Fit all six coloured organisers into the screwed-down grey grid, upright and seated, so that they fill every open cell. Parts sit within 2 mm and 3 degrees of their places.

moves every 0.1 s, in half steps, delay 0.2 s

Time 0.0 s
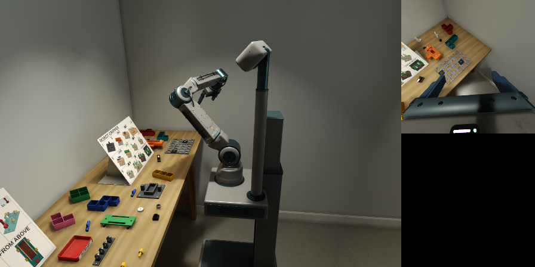C521 R501609679462578550577496564110e468577582

hold
B499500504
B495500513
B490500528
B485499542
R500500498 B481499554
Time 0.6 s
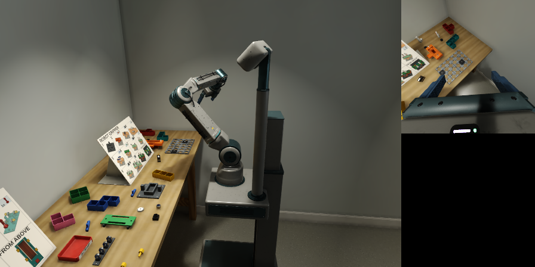C521 R499609678461578549575496566110e468577581

R498500498 B478499562
B475498568
B473498574
B472498575
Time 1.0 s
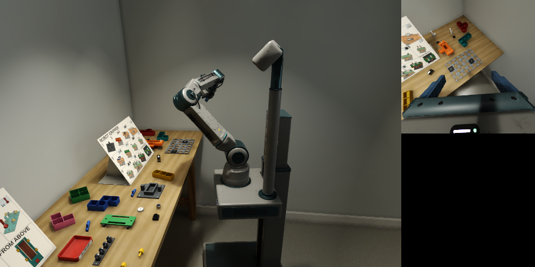C521 R490609668453578542564496577110e474577569

B473498574
B474498572
B476498566
B478499557
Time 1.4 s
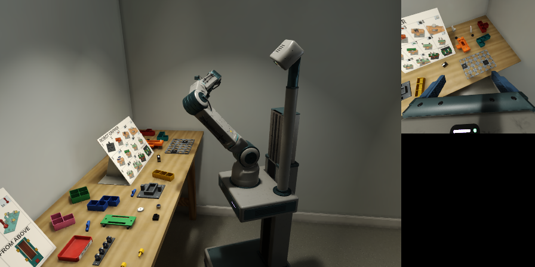C521 R480609653445577531545496589110e487577553

B482499547
B487499536
B492500524
B496500511
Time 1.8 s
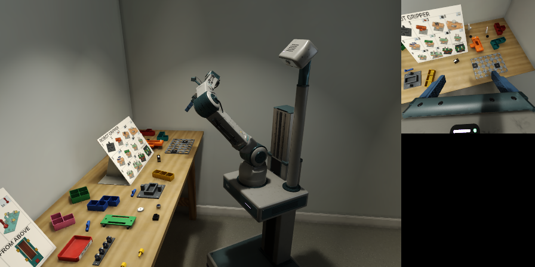C521 R475609640440577521529496596110e499577542

R500500504 B502500509
B510500520
R498500498 B518500538
R496500494 B524501554
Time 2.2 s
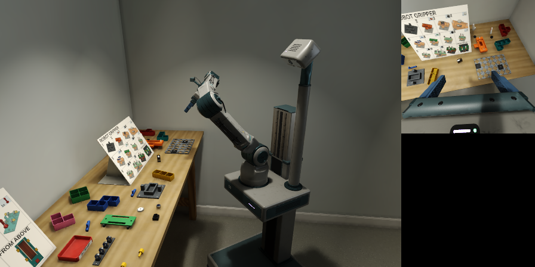C521 R473608637440577519526497597110e503577540

B528501566
R500500498 B531502571
R500500498 B532502573
B531502572
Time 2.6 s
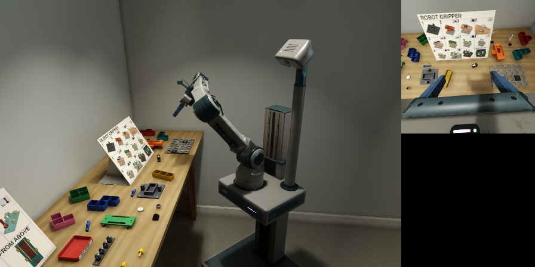C521 R454608614437577509510497599110e499577525

B529502566
B525502556
B519501541
B511501525
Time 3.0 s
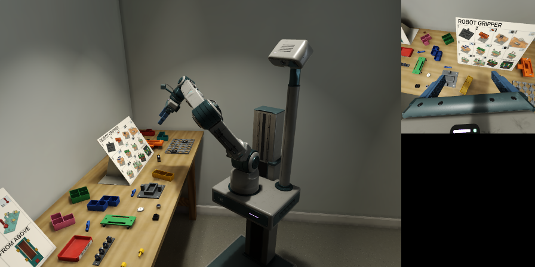C521 R437609581437578496489496599110e499577503

R502500506 B504501508
B503500493
B506500478
R498500500 B510500465
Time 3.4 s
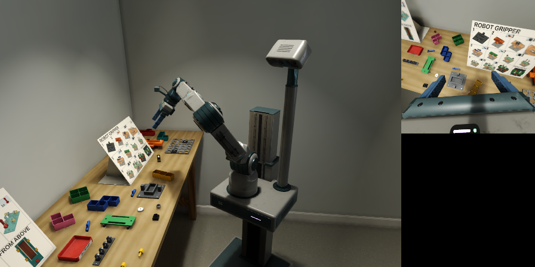C521 R433609571437578492483496598110e500577494

B513500454
B517500443
R500500502 B520499435
B522499428
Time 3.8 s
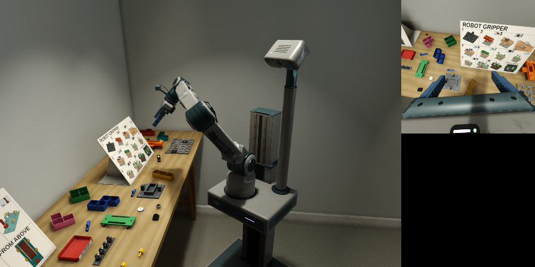C521 R433608581437577499494496600110e493577496

B522499424
B523499422
B523498421
B523498423
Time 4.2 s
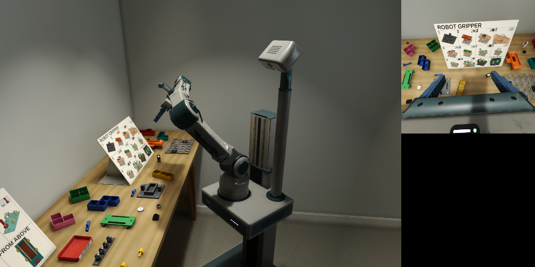C521 R435609599438578512515496599110e477577504

B521499429
B519499439
B516499447
R500500500 B513499457
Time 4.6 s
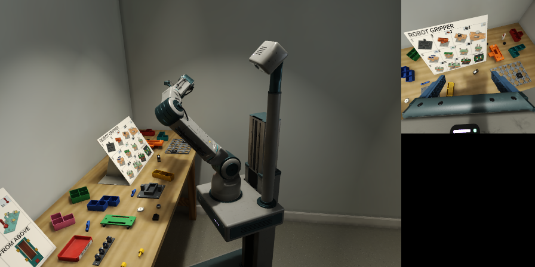C521 R442609618443578526538496593110e458577517

B509500471
R500500498 B505500485
hold
hold
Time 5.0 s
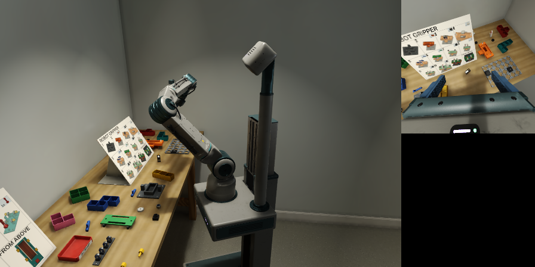C521 R446609625445578532547497588110e453577524

hold
R498504494500492500500 B500500500
R495512486500482502460
R495522476500472502460
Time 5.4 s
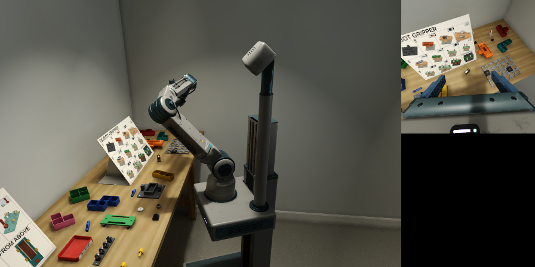C521 R446609625445578532546496589110e453577523

R493532470500466502478
R492538468500464502500
R492540468498462504500e525480513
R492542466498462504500
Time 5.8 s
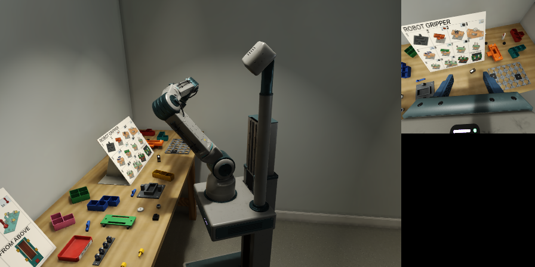C521 R444614620439577519526497597068e457573523

R494546468498462502500
R494546468498462502500
R494548468498462504500
R494550466498462504500e517488529
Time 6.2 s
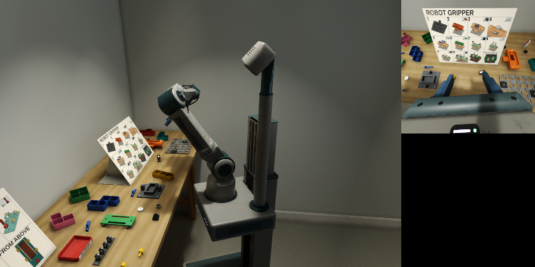C521 R443624613434575500498498600068e462569527

R496552466498462502500e509494532
R496554466498462502500e506498534
R496556468498462502500e500502538
R496556468498462502500e490508539
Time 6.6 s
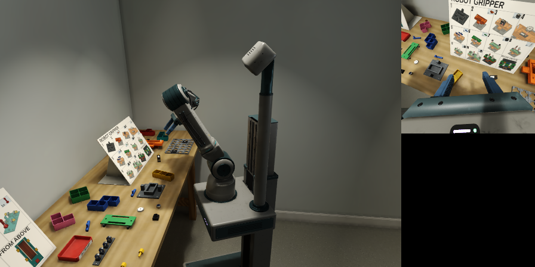C521 R442635605435573480469499595068e466566533

R496558468496462502500e482514539
R496562466496462502500e474520539
R498564468496462504500e468526538
R498564468496462502500e464532536
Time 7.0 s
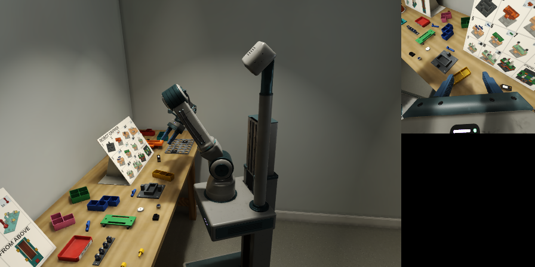C521 R441647598442571461444500583068e465568541

R498566468496462502500e461536532
R498568468498462502500e459538530
R501570470498464502500e459540528
R501560476496470502500e465538524
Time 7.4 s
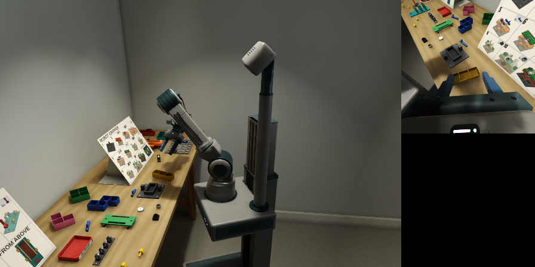C521 R441662591454568444422500563068e457575549

R499546484498478500500
R500528490500488500500
R500514494500494500500
hold
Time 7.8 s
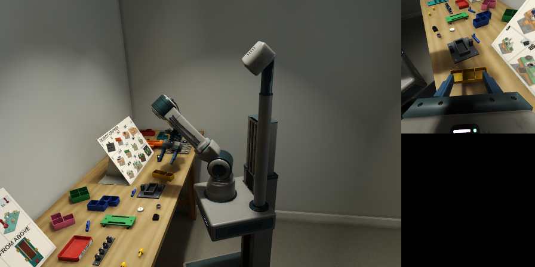C521 R441673586466567434411500546068e450582554

hold
hold
R491518484
R485536471
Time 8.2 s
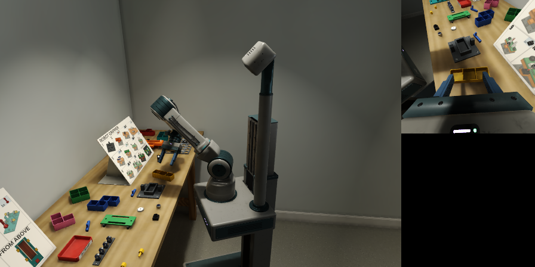C521 R441674586466567434411500545068e449584554

R480542465500498500500
R485540471
R489536482e478522495
R496532494
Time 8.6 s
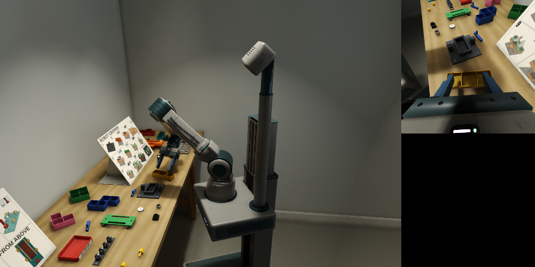C521 R438682580467567433410500544068e446586552

R500522498
R502514500
hold
hold
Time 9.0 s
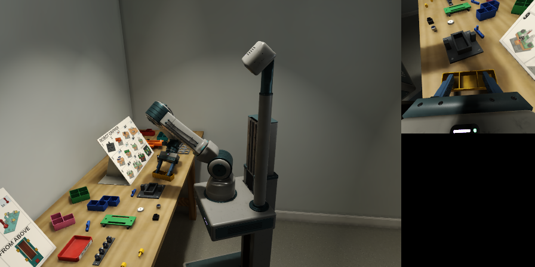C521 R437688578467567433410500544068e442590553

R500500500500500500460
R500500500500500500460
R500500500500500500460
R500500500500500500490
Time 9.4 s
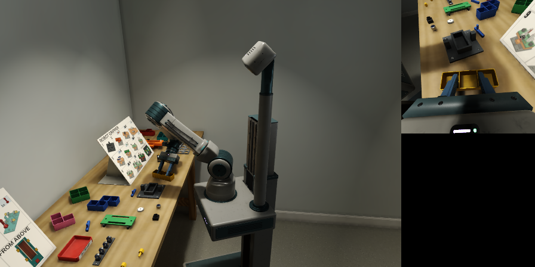C521 R437688578467567433410500544043e442590553

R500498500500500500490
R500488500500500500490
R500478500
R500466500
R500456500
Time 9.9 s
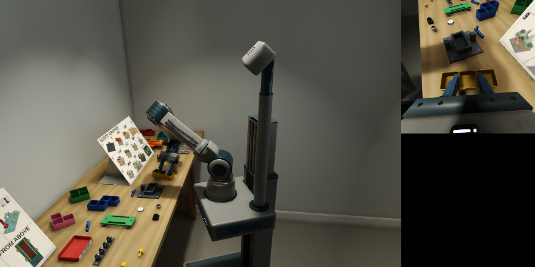C521 R437687578467567433410500544043e443590553

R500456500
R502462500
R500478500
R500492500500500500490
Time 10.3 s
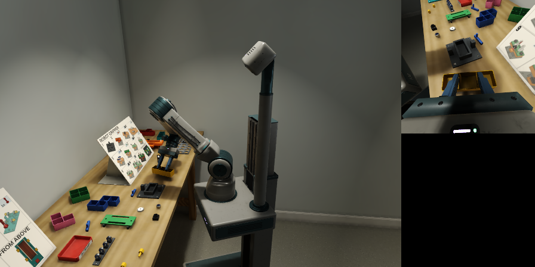C521 R437677578467567434410500544043e448582549

R500498500500500500490
R500500500500500500490e494506496
hold
hold
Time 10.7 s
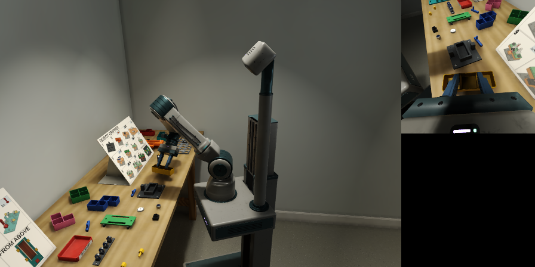C521 R437676579467567434410499544043e448582549

hold
R506478508
R511458518500500498525
R513450527
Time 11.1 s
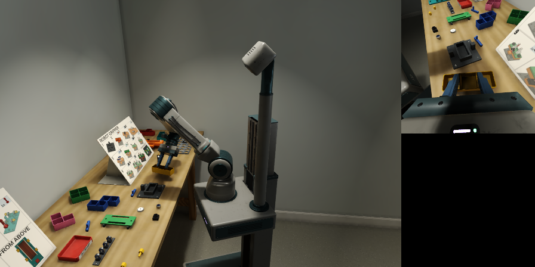C521 R437674579467567434410500544043e449582548

R513456527
R511470520
R507486512
hold
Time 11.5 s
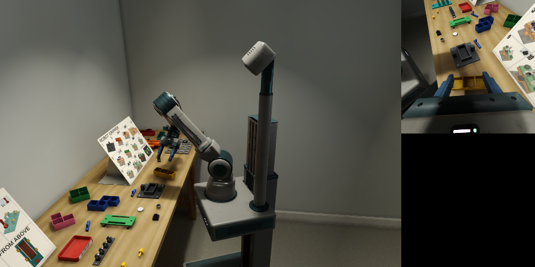C521 R440666584467567434410500544068e453578549

Re508496508
hold
hold
hold
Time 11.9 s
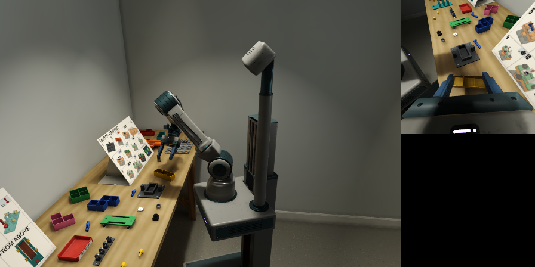C521 R440665585467567433410500544068e455577551

R496530490500510502500
R491558480500518502500
R489566478500518500500
R491560484500512500500
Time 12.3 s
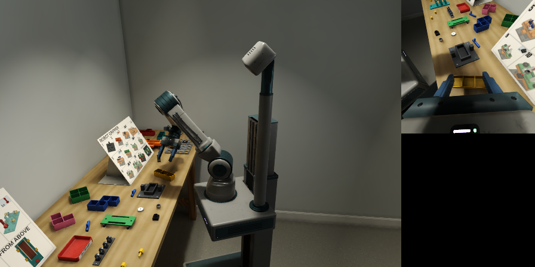C521 R439669583464567435412500548068e454577551

R496552490e472530509
R498544494500502500500e474530509
R500536496
R502528498
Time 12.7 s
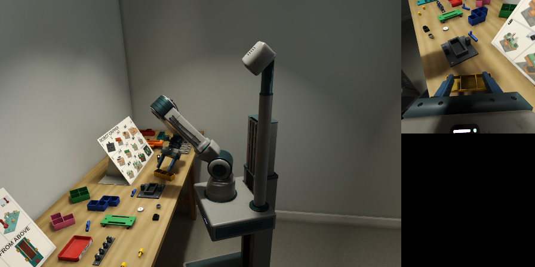C521 R438682580459567438416500555068e449583552

R500518500
R500512500
hold
hold
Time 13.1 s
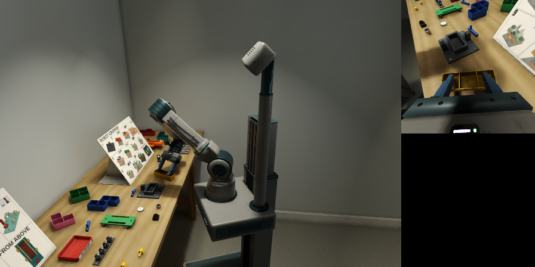C521 R438687580459567438416500555068e445587555

R500500500500500500460
R498500500500500500460
R498500500500500500460
R500500500500500500490
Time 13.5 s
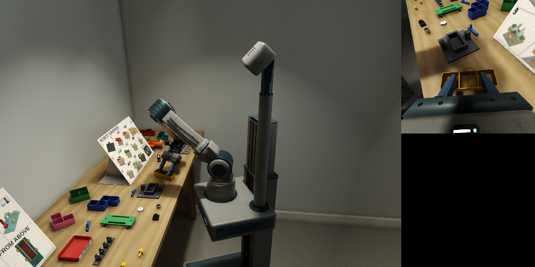C521 R438688580459567438416500555043e445588555

R502498500500500500490
R500488500500500500490
R500478500
R500466500
R502456500
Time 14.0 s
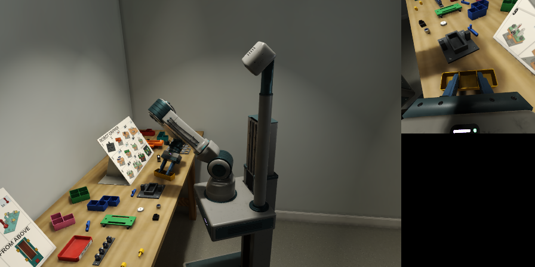C521 R438687580459567438416500555043e446587554

R502454500e519474481
R500462500
R498480500
R500492500
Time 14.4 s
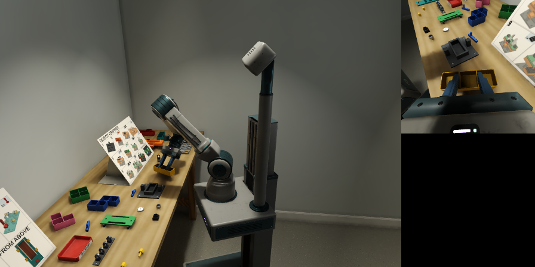C521 R438678580459567438417500555043e450581551

hold
hold
R499492520500508500500
R496484546500516500500
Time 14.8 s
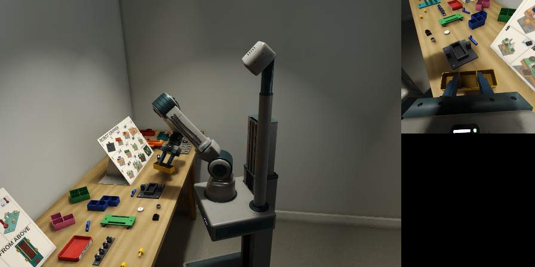C521 R438675580459567438416500555043e451580550

R496480578500526500500
R495480600500532500500e500514548
R493482610500536502500e500520552
R493484610500538502500e502520550
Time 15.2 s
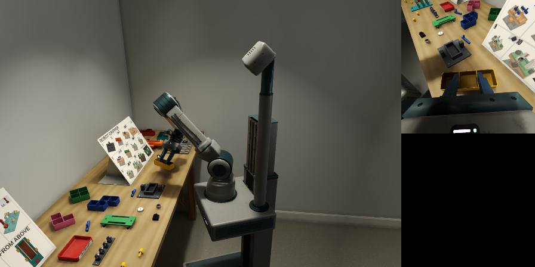C521 R437673589453567443423500564043e452580554

R495488610500538500500e502522550
R495492612500538500500e502522550
R493496612502538500500e504524550
R493500612502538502500e504526548
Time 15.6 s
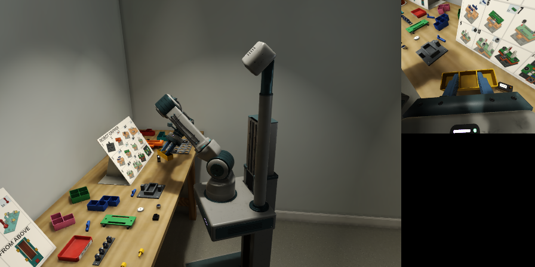C521 R436669616437567459446500584043e453586568

R495502612502540502500e504530548
R495506614500540500500e504532548
R495510614500538500500e506532546
R495514614502538500500e506534546
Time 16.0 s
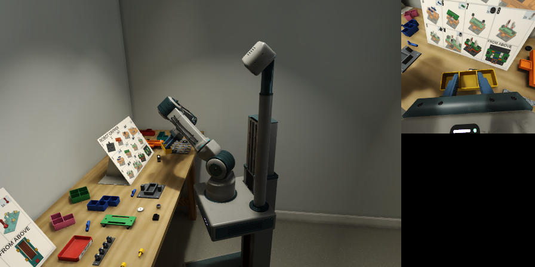C521 R435669638429566476468500595043e453591576

R497518614502538502500e506536544
R497520608502538502500e506538542
R498520588502532500500e504534532
R499518562502522500500e501526522
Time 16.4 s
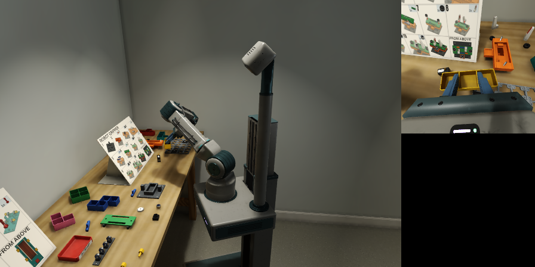C521 R434672663425566496495500600043e455598587

R500512536502514500500
R499508520500508500500
R498502508
R500500504
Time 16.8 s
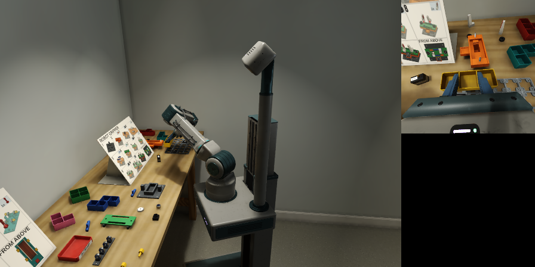C521 R434676678426566510513500599043e455604593

hold
hold
hold
R502514502500502500500
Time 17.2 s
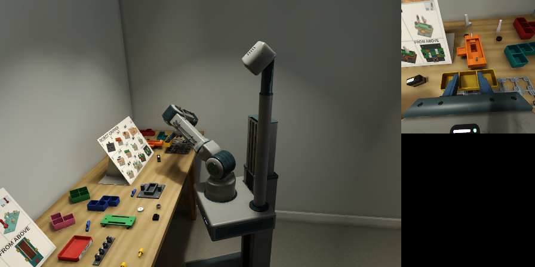C521 R434676679426566510514500599043e456605593

R504528504
R502534504500502500500
R500532502
R500528500
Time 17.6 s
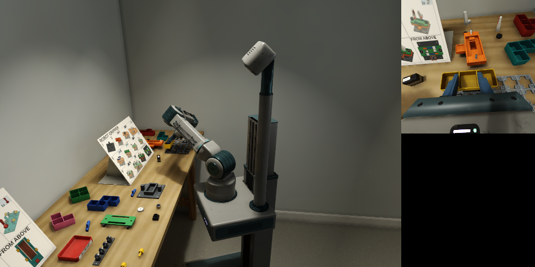C521 R434680679426566511514500599043e456606594

R502524500
R502520500
R500516500e494516504
R500510500
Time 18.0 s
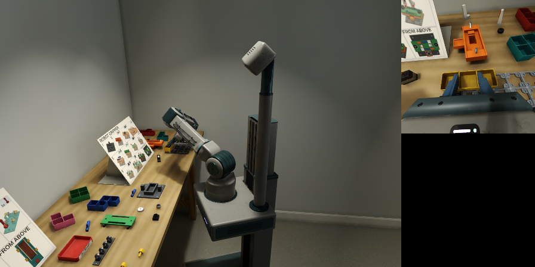C521 R434686679426567511515500599043e455609596

hold
hold
R498506500500500500525
hold
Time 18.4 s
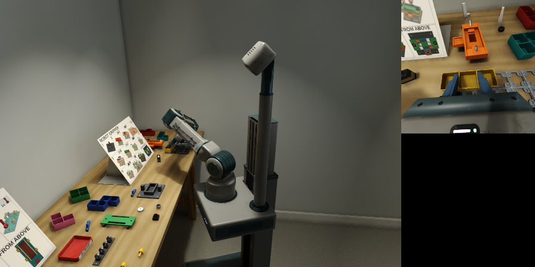C521 R435687679426566511515500599043e454611596

hold
hold
R502484500
R502460500
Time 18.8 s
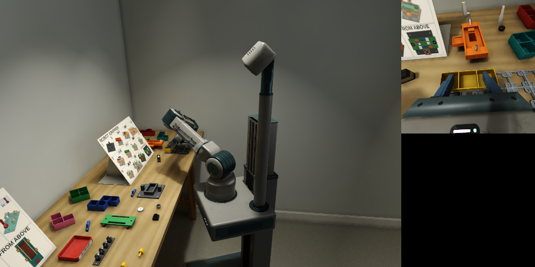C521 R434688679426566511515500599068e454611596

R497442482500504500500
R490434452500512500500
R483436429500518502460e476426409
R482442417500520502460e477428397
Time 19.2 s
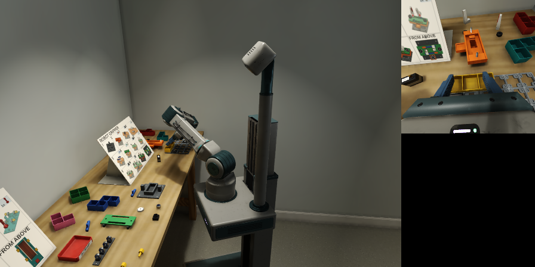C521 R434679677426566513517500598068e455606593

R482452413500520502475e485430393
R480456411500520502500e495432388
R478458411500520500500e503438384
R478462409500520500500e512442381
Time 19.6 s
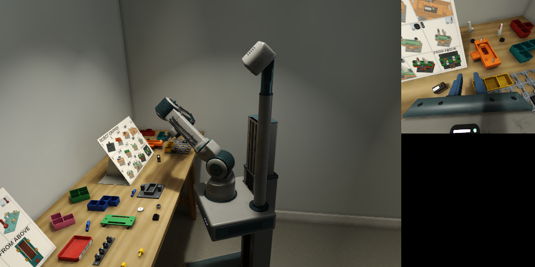C521 R430667659428565524532500595026e451590572

R476464409500520502500e522446381
R474468409500520502500e530452380
R472472407500520500500e538458380
R468474407500520500500e544466382
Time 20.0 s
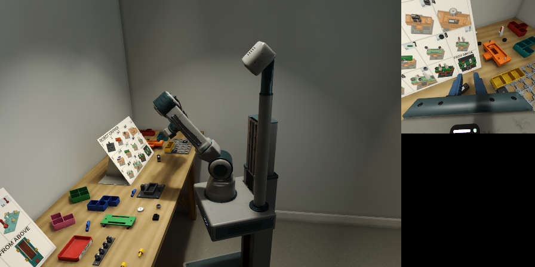C521 R425659639432564535546500589026e453577546

R466476408500518502500e547476386
R462478408500518502500e545488388
R460482408502518502500
R456486406502516502500
